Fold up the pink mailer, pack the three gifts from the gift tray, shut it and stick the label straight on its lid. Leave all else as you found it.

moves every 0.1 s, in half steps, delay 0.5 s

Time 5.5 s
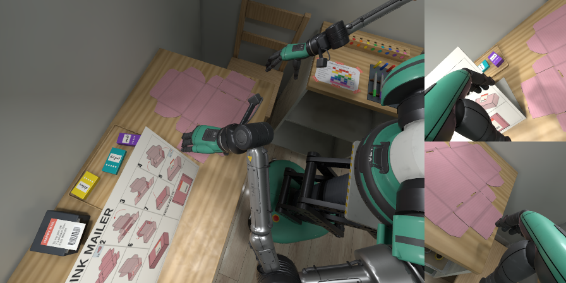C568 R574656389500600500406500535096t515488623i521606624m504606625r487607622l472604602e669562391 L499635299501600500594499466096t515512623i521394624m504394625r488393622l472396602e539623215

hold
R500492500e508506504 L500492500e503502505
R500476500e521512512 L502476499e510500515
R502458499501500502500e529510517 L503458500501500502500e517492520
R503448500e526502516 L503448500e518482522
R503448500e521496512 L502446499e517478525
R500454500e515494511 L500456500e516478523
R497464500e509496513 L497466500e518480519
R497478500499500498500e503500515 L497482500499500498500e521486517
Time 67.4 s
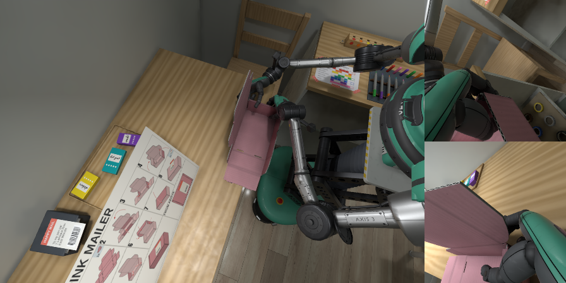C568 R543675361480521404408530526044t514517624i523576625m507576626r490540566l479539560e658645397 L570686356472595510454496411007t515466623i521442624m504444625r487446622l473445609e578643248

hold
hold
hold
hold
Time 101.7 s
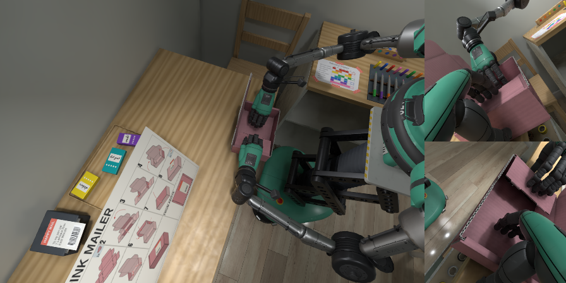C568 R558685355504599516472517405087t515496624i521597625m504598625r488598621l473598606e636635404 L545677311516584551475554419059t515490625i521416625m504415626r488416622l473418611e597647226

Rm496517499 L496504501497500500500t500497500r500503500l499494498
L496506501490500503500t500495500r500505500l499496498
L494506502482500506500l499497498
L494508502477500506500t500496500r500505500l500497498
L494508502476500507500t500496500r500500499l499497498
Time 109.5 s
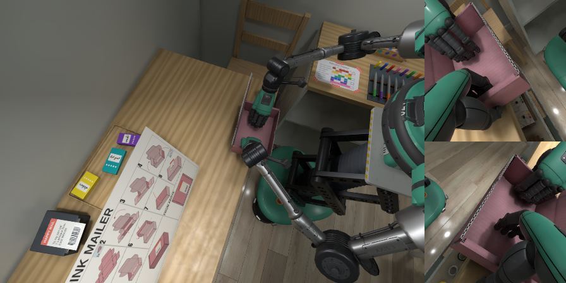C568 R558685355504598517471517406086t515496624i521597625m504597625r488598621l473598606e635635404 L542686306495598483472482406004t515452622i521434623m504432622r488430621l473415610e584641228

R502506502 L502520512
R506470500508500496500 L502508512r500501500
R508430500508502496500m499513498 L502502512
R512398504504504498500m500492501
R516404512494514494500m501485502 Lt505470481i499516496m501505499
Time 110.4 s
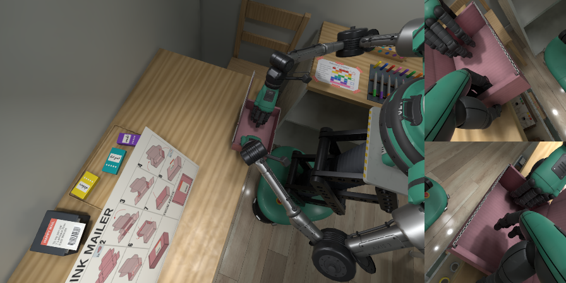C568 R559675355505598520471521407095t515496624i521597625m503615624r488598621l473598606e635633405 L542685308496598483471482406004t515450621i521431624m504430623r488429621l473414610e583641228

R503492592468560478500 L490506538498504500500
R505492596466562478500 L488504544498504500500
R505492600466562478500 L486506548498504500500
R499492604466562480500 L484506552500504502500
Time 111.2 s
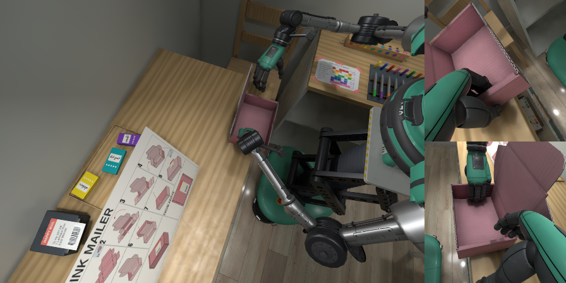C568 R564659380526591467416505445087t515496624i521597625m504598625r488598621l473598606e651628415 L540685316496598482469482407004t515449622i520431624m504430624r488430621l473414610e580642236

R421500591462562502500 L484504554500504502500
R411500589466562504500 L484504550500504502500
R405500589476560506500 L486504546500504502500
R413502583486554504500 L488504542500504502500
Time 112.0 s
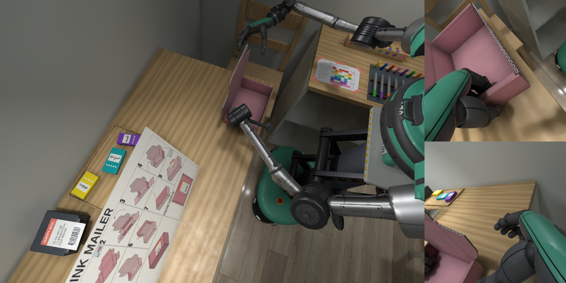C568 R542656421477556420405505531087t515496624i521597625m504598625r488598621l473598606e652629414 L534685338495598483463482409004t515449622i520431624m504430624r488430621l473414610e572638257

L500504502500500502500
R498500498 Lm500507498r500503499
hold
hold
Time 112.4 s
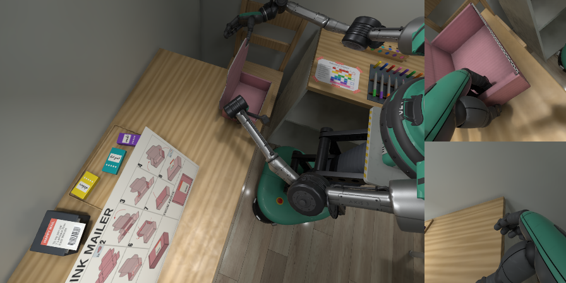C568 R529656434455551427417506556087t515496624i521597625m504598625r488599621l473598606e643629412 L532685345494598483461482410004t515449622i521431624m504430623r488430621l473414610e570635265

hold
R498502498 Lr501505499
hold
R500502500
hold
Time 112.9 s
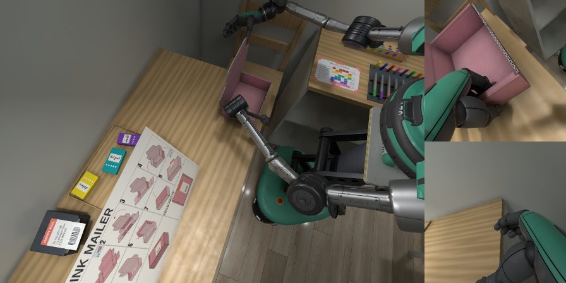C568 R529656434455552428417505556087t515496624i521597625m504598625r488598621l473598606e642628412 L532685345494598483461482410004t515450622i521431624m504430623r487430621l473414610e570635266

L500506500r500503499
L500514500
L500520500
L500524500
Lt505467478i499517495m500505499r500505499
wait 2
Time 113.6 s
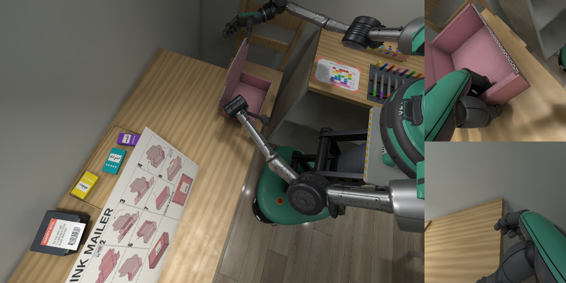C568 R529656434455552428417505556087t515496624i521597625m504598625r488598621l473598606e642629412 L532685345494598483461482410004t515450622i521431624m504430623r488430621l473413610e570635266

R498500476t500505500i500493500m500495500r500495500l500497501 L500524500
R504500452502502502500t500511500i500488500m500489500r500489500l500492503
R524502452t500512500i500487500m500488500r500488500 Li500516496r500503499
R542502466500498500500t500511500i500487500m500488500r500488500l500492502
R548504470498496500500t500511500i500488500m500488500r500488500l500489501
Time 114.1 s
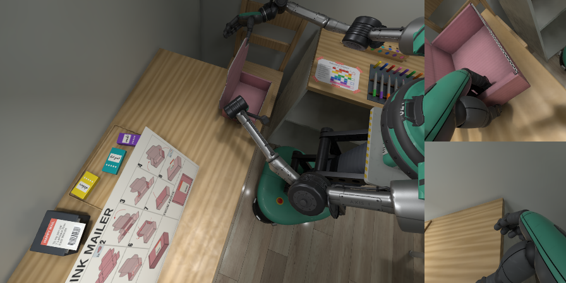C568 R529656434455552428417505556087t515496624i521597625m504598625r488598621l473598606e642629412 L532685345494599484461483410004t515450622i520431624m504430623r488431621l473413610e570635266

R546508468498494500500t500510500i500495500m500489500r500489500l500487501 Lr500505499
R540510460500490500500t500502500i500496500m500495500r500495500l500495500
R532510454500486500500t500502500i500498500m500497500r500497500l500496500
R520508446498484500500t501501500i500497500 Lr500503499
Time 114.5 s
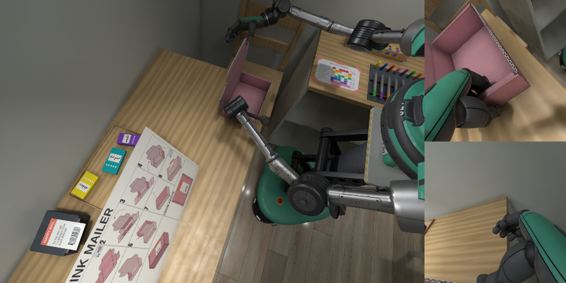C568 R531656426453553429418503557067t515505625i521586625m504589625r488589621l472592608e650631412 L532685345494599484461483410003t515450622i520431624m504431623r488431621l473413610e571636266

R506504444498484500500t502511498i500493499m500496499
R492500446500486500500t502519495i499488498m500493498
R478498450500488498500t501495501i500501500m499500500
R466498456500490498500t500487503m500503501
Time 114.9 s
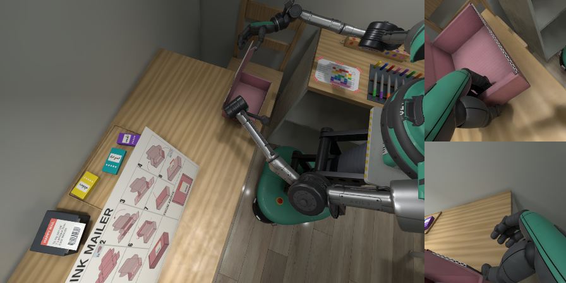C568 R541656419456553427415503553042t514519624i521577625m504576625r488576622l472579609e662632412 L532685345494599484461483410004t515450622i521432624m504431623r487431621l473414610e570636266

R458496466500492500500t501481503m500504501
R454498482t501487502i500504501
R456498498t503492501i500501501
R470500504
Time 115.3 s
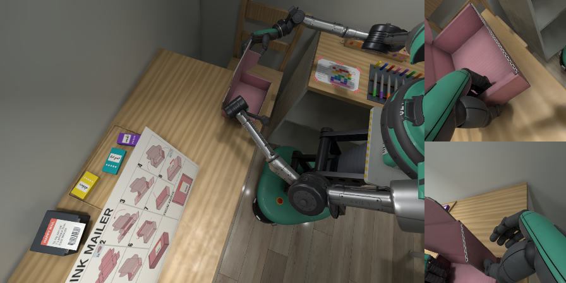C568 R544657407464552422410503543025t515530622i521569624m504572624r488575622l472577609e664633411 L532685345494599484461483410004t515450622i521431624m504431623r487431621l473413610e570636266

R486500504500500500500t503501500
Rt503504500
Rt503505499
Rt502506499
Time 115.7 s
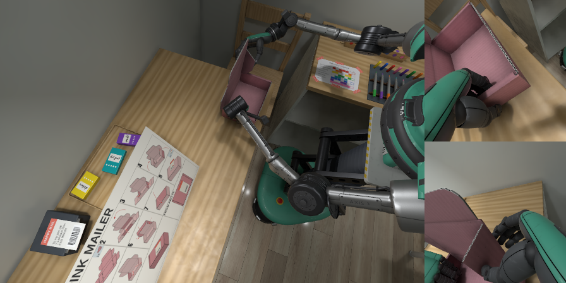C568 R537656400469552421408503538044t514516624i521574625m504574625r488575622l472577609e656635410 L532685345494599484461483410004t515450622i521432624m504431623r487431621l473413610e570636266

Rt502507499
Rt502506500
Rt502506500
Rt502506500
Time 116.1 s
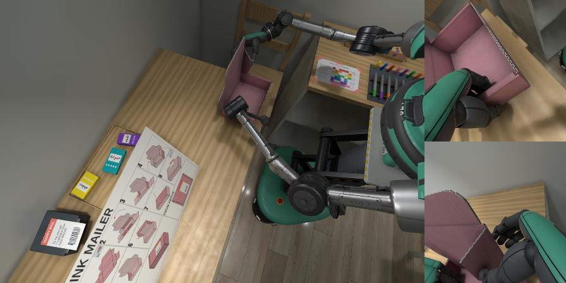C568 R534655400470552420407503537048t514512625i521574626m504574625r488575622l472577609e652635409 L532685345494599484461483410004t515450622i521432624m504431623r487431621l473413610e570636266

hold
hold
R494504500t500501500i500493500m500495500r500495500l500495500
R494504496t499500500
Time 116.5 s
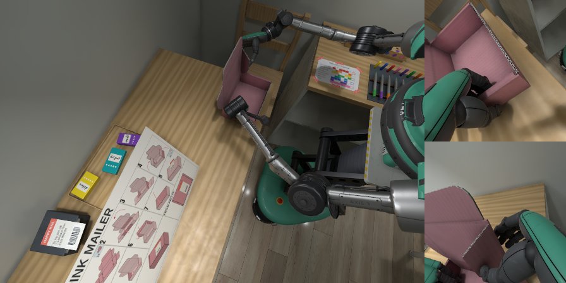C568 R534655400469552421407503538043t515516624i521574626m504574625r488575622l472577609e652635409 L532685345494599484461483410004t515450622i521432624m504431623r487431621l473413610e570636266

R494504494t500499500i500493499m500495500r500495500l500495500
R496502492500498498500i500493499m500495500r500495500l500495500
R496502492t501500500i500494500m500495500r500495500l500495500
R494502494m500495500r500495500l500495500
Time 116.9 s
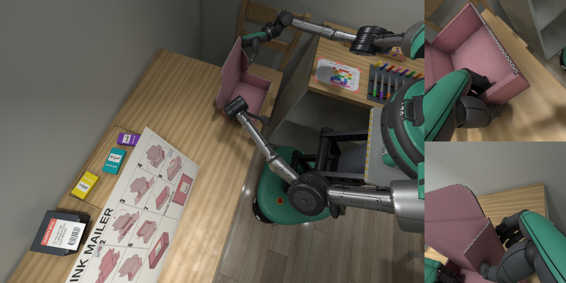C568 R534655400469552421407503538040t516519624i521574626m504574625r488575622l472577609e652635409 L532685345494599484461483410004t515450622i521432624m504431623r487431621l473413610e570635266

Ri500495500m500495500r500495500l500495500
Ri500494500m500495500r500495500l500495500
Ri500494500m500495500r500495500l500495500
Ri500500499m500495500r500495500l500495500
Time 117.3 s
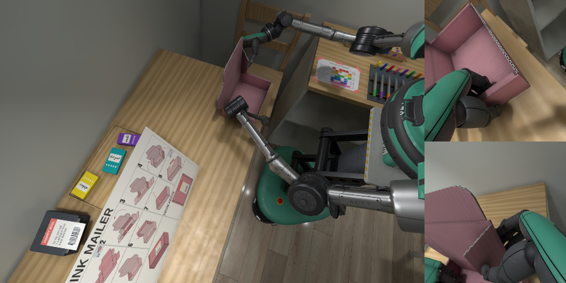C568 R534656399470553420407503537034t514518624i521566625m504568625r488569622l472571609e652635409 L532685345494599484461483410004t515450622i521432624m504431623r487431621l473413610e570635266

Ri500501499m500495500r500495500l500495500
Rm500495500r500495500l500494500
Rt502512499i500495499m500498499r500495500l501495500
R496504500498500500500t503529493i499486496m500495497r500497499
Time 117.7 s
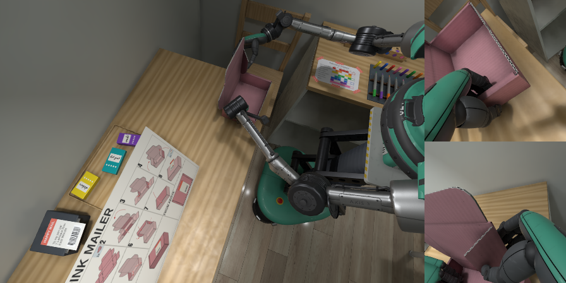C568 R533655398470553420407503537029t514517624i521560626m504562625r488562622l472564609e652635409 L532685345494599484461483410004t515450622i521432624m504431623r487431621l473413610e570636266

Rt505543485i499480492m501491495r501494498
Rt505539484i499480490m501489494r501492497
Rt502522491i498482492m501488495r500496498l500499500
R498500504t501517494i498484494m500490496r500497499l500495500
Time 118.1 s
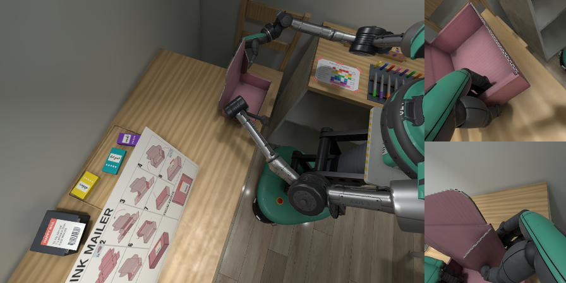C568 R533655398470553420407503537027t514516625i521559625m504557626r488557622l472558609e652635409 L532685345494599484461483410004t515450622i521432624m504431623r487431621l473413610e570636266

R498500506t503521492i500482493m500489496r501496499
Rt504528487i501480489m500489494r501496498
Rt505531485i502479488m501489494r501496498
Rt505534483i500477488m501485493l500499500
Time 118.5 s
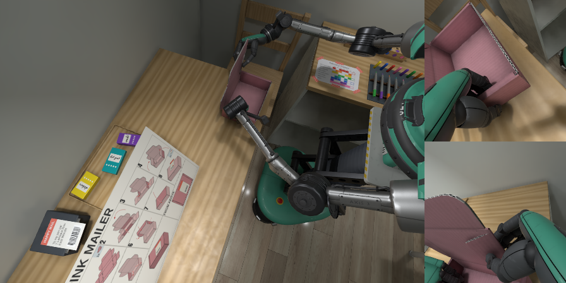C568 R533656397470552420407503537001t515536621i522552624m505553623r488553621l473555609e652635409 L532685345494599484461483410004t515450622i521431624m504431623r487431621l473413610e570636266

Rt505532485i499477489m501486494r500497499
Rt503525490i499481492m500488495r500498499
R496506504t503526490m500489494
R496516502t504531487i498480490
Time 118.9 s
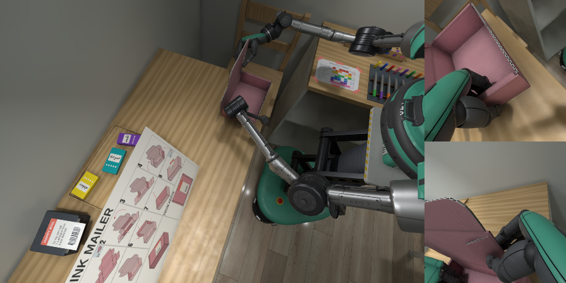C568 R533656398470552420407503537001t514534622i519550624m504550624r488551621l473550609e652635409 L532685345494599484461483410004t515450622i521432624m504431623r487431621l473413610e570636266

R498522502t505535483i499479488m503488493
R498524500t505537482i498478488
R498524500
hold
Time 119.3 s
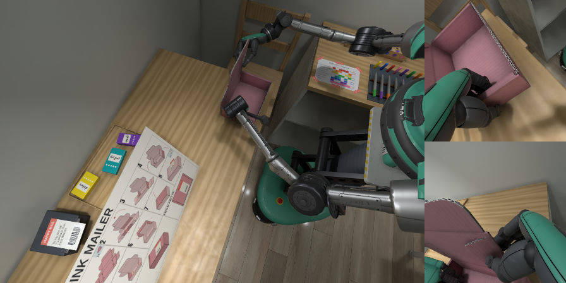C568 R533655398470552420407503537001t514533623i520548625m503549625r488550620l473549609e652635409 L532685345494599484461483410004t515450622i521432624m504431623r487431621l473413610e570635266

R498524498 L500526500
hold
hold
L500514500t503480490i500509498m500503499r500502500l500499500
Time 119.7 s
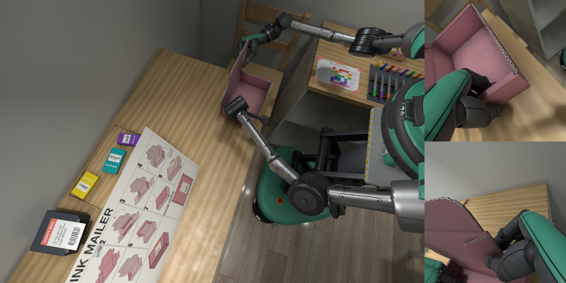C568 R533656399469551420407503537001t515533623i521548625m505549625r488550620l473549609e651635408 L532685345494599484461483410004t515450622i521431624m504430623r487431621l473413610e570635266

R496528498t502536482i497477487m500487492 L500502500t500498499i500501500m500501500r500501500l500499500
Rt505538481i497479489m500489494r500498499 L498500500t500501500i500499500m500499500r500499500
R500526496 L500498500t500501500i500499500m500499500r500499500l500499500
L502486498t500501500i500499500m500498500r500498500l500498499
L506470496t500502500i500498500m500498500r500497500l500497499
L508444494t500515501i500491501m500491501r500493500l500492497
L510426490500498498500t500524502i500486501m500489501r500491500l500491497
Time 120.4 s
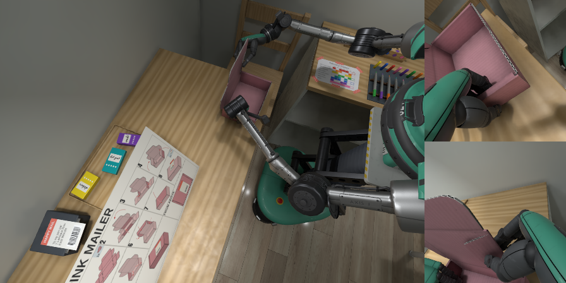C568 R533656399469551420407502537000t516533623i521548625m505549625r488550620l473549609e651636408 L532685345494598484461483410005t515450622i521431624m503430623r487430621l472413610e570636266

L502420482504486490500t500523501i500489501r500494500
L494428474506472482500t500516501i500497501m501497501r500499500l500498499
L482450470506458472500i500503500m501501501r500503500l500501500
L476472470508448466500i500505500m500503500r500504500
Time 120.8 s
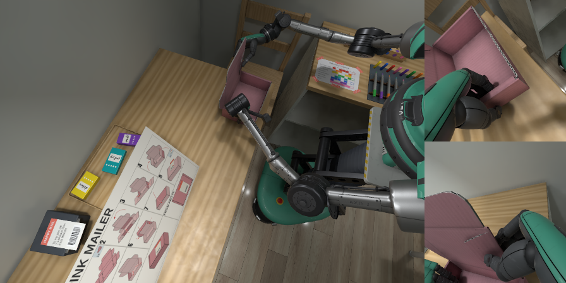C568 R532656399469551420407502537000t517534623i522549625m503549625r488549620l473549609e651636408 L533682345493598483461482410010t514453623i521428624m503427624r487428621l472411609e570635265

L472486468510444462500i500505500m500504500r500504500l500501500
L470490468512444462500i500504500m500505500l499500500
L470490468510444464500i500504500m500505500l499500500
L472490468510444464500i500504500m500504500l499501500
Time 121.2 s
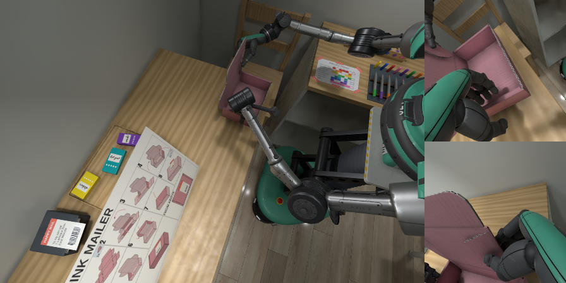C568 R532657399469551420407502537000t517534623i522549625m503549625r488549620l473549609e651636408 L534666341501599485469486406046t514477624i521415625m504417625r487420621l473404607e569635260

L472490470512442464500l500501500
L470492474514444466500l500501500
L462492482518444468500
L456494492524444470500l499500499
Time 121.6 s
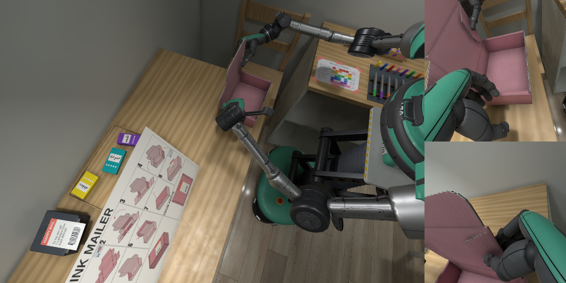C568 R532657399469551420407502537000t517534623i522550625m503549625r488549620l473549609e651636408 L530661335530595499506496400044t514480625i521421626m504421625r487425621l473409609e571637255

L450496504528444476500l499502499
L444500514530444480500l499502499
L436500524532444484500l500502499e532520516
L430502532530442488500l500503499e522512514
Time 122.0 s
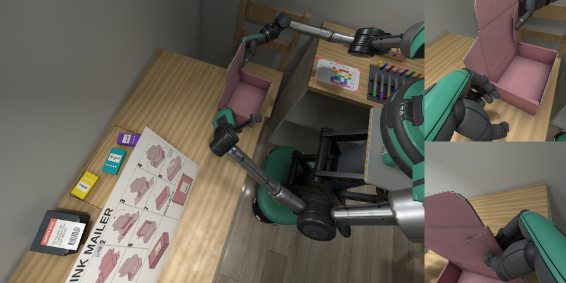C568 R532657399469551420407502537000t517534623i522550625m503549625r488549620l473549609e651636408 L525658329549584524546498411040t514480625i520425626m504425625r487425621l473414610e576641250

L424500547520444492500e500500508
L430500558508452496500l500504500e482490508
L472498558502470500500e492496512
L520500550l500502500e510506500
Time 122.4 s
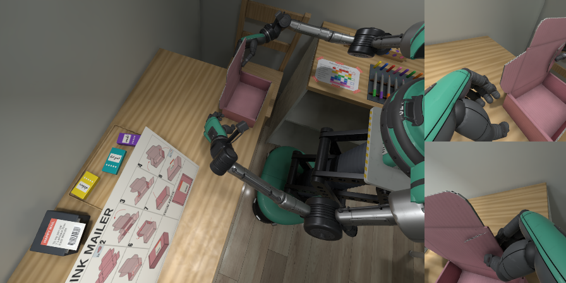C568 R532657399469551420407502537000t517534623i522550625m503549625r488549620l473549609e651636408 L515656330547566559578501437040t515480625i520425626m504425625r487425621l473418610e583646250

L546502528500502502500e514508476
L550504504500508502500e516508466
R502524494 L550504502500514500500t501502500
L548504512500518500500t502503500
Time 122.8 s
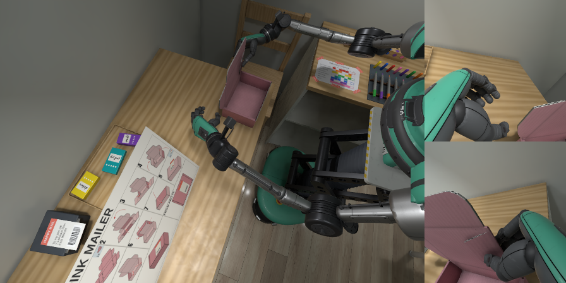C568 R532657399469551420407502537000t517534623i522550625m503549625r488549620l473549609e651636408 L499655340523552582596502472040t515480625i520425626m504425625r487425621l473421609e583647252

L544504526498520500500t502504500
L538504538498518500500t502504500
L526502548500514500500
R502524498502500496500 L514500552500510498500t502503500
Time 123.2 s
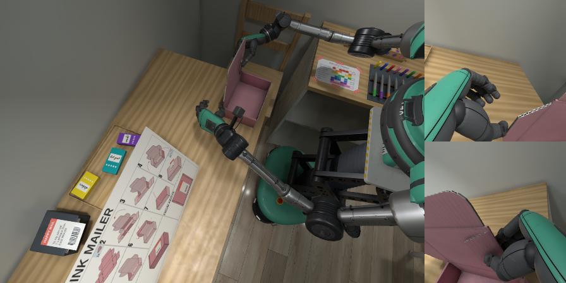C568 R532657399469551420407502537000t517534623i522549625m502549625r488550620l473549609e651636408 L506655345520552583597503475038t514478624i520425626m504425625r487425621l473423609e586648249

L502500554500506500500t503503500
L496500552500502500500e480488528
L494502532
hold
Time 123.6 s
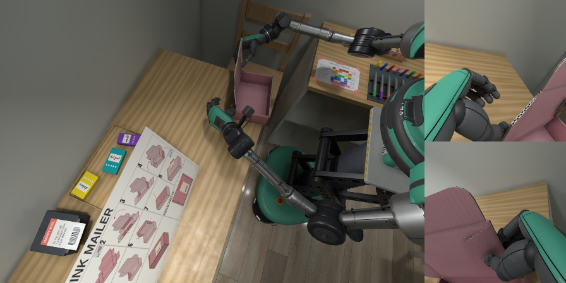C568 R532657399470551420407502536000t517535623i522550626m502550626r487551621l473549609e651636408 L516655349531553579593503462040t514480624i520425626m504425625r487425621l473423609e586648248

L498502504
hold
L502502502t501499501i501503500m500503500r500503500l500502500
L518502500498488500500t500496500i501506500m500505500r500505500l500504500
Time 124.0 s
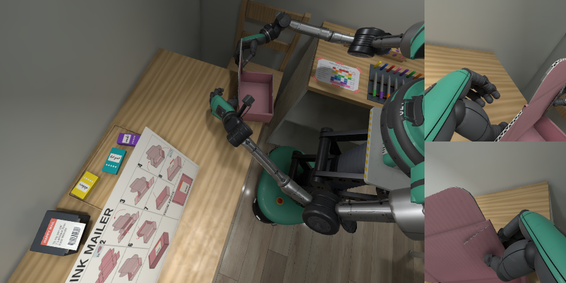C568 R533657398471551419407502536000t517534623i522550626m502550626r487552621l473549609e651635408 L518655360535552578590503457040t514481624i520425626m504425625r487425621l473423609e583646254

L536504498498476500500t500495500i500506500m500505500l500504500
L548502498500470500500t500496500i500506500m500505500r500505500l500504500e564532482
L550502498500470500500t501497500i500506500m500505500r500505500l500505500e564528484
L550502498500470500500t501498501i500506500m500505500r500505500l500505500e566526490
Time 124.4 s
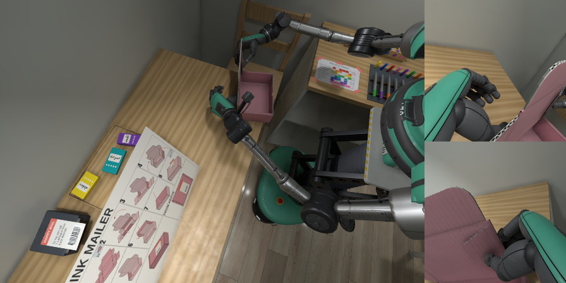C568 R533657398471551419407503535000t517535623i522550626m502550626r487552621l473549609e651635408 L518655361535552578590503457041t515481624i521425626m504425625r487425621l473423609e582646255

L544502500502470500500t501498501i500506500m500505500r500505500l500505500e566524500
L528500502502480500500t502498501i500506500m500505500r500505500l500505500e546514504
Lt502497500i500506500m500505500r500505500l500505500e520506506
Lt502497500i500506500m500505500r500505500l500506500
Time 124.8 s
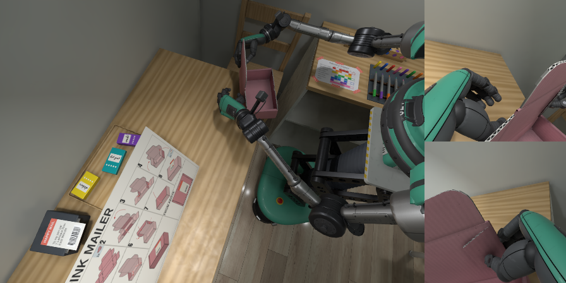C568 R533657398472552419406503535001t515533623i522549625m502551626r487555622l473549609e651635408 L525655360522553582596503472025t514473624i521433626m504432625r487431621l472428609e590650252

Lt502497501i500506500m500505500r500505500l500506500
R496524502 Lt501498501i500507500m500505500r500505500l500506500
L500502506t501497500m500505500r500505500l500506500
Lt501495500m500505500r500505500l500506500
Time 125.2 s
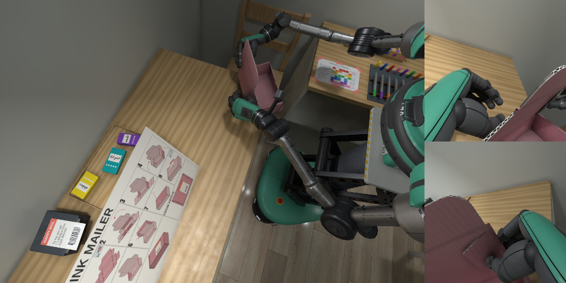C568 R533657398473552419406503534002t513532623i521548625m502551627r487557623l473549609e650635408 L532655359509552585599503487012t513466624i521440626m504438625r487438621l472435609e602655250

Lt501498500m500501500r500504500
Rt505530488i498484492m503490494r501493497 Lt502497499i499504499
R498514502502502498500t502511497i499494498m501496498r500498499 L498500502500500500500t501503500i500498500m500495500r500496500l500496500e494498492
R500506502502498496500t500499500i500501500m499500500r500501500 L498500498500502498500t501512500i500489500m500488500r500491500l499488501e486494482
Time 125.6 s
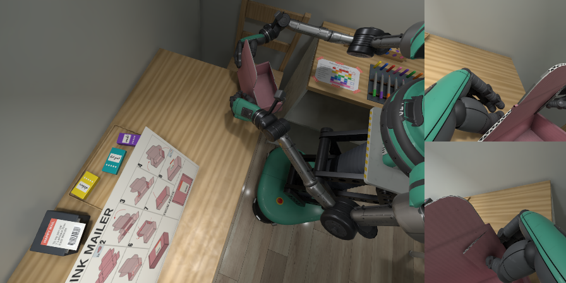C568 R533657398473551419406503534002t513533623i521548625m502551627r487558623l473549609e650635408 L532655359510552585599503487000t514461624i521447626m504444625r487444622l472442609e602655250

Rt500499500m498501500r500501500l500502500 Lt501518501i501482501m500486500r500480501l500483500e488496486
R498506502t500499500i500501500m499502500r500502500l500503500 L498500498500500500500t501518500i500482500m500487500r500485500l500488500
Rt500501499i501505501m500503500r500503500l500504500 Lt500515500i500488499r500490500l501492499
R500506502500500502500t500499499i501509500m500508500r500505499l500506500 L500498496t500510499l501494499
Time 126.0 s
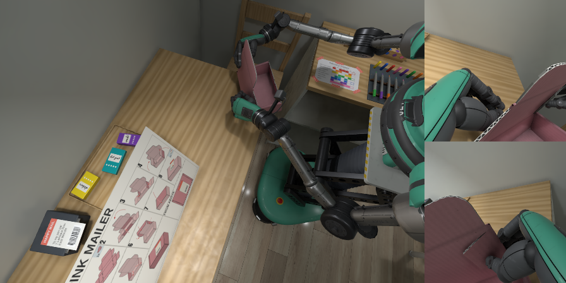C568 R533657398473552419406503534002t513532623i521548625m504552627r487558623l473549609e650635408 L532655359510552585599503487000t514458624i521449626m504446625r487448622l472447609e602655250

R508504514502490504500t501494500i501519500m499514499r500507499l499516500 L500502484500498500500t500507499
R516500528504478506500t501488500i501524496m501517499r501511499l500520500 L500502466498496500500
R522494540504470508500t502488501i499518498m501511499 L504500452t500498500
R528492548504472508500i499506500m502506499 L506498442498498502500t500496501
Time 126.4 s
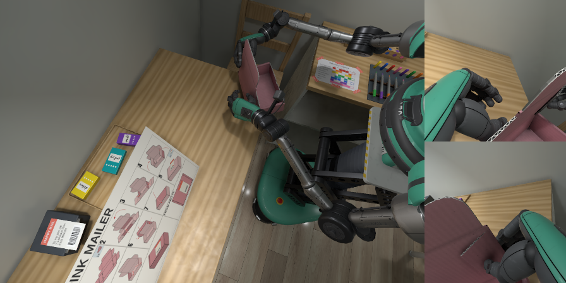C568 R533657399475553419405505532010t513526624i521549625m502553627r487560623l473551609e650635409 L532655359511551585599502485029t515475625i521432627m504431625r487430622l472431610e599654248

R530488562502482506500t501499501i499499502 L508496432t500495501
R530488572502492504500t500504501l500501500 L511492426
R526490568t500506500 L514490434
R522492554500498500500t500506500i500499500 L510492448
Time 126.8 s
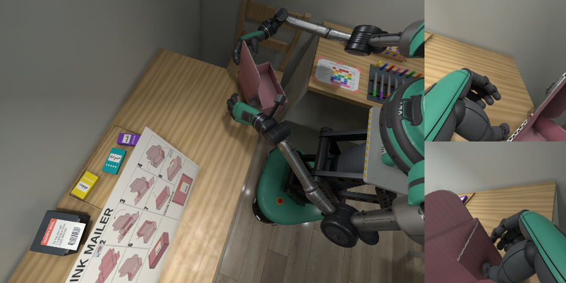C568 R536657402482553417402501522036t514518623i522570624m502568626r487569622l472569610e648634409 L532655354510552585599502487039t515483623i521428626m504429625r487429622l472426609e601654245

R512496530t500506500 L506496472
hold
hold
R500500500 L498500500
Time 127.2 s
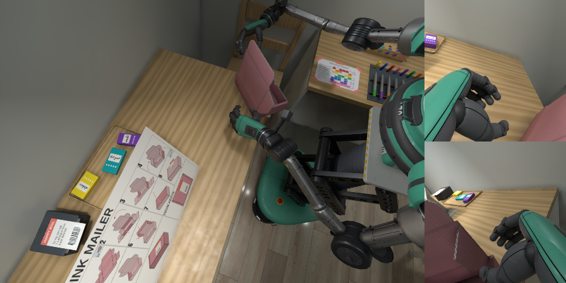C568 R542655416489554417401497511041t515516625i521572625m503572625r488572622l472573609e643630412 L534654339509553584599503488034t515478624i521428626m504429625r487429622l472426609e605652233

hold
hold
R500500498 L502498500
R502500496 L504498500
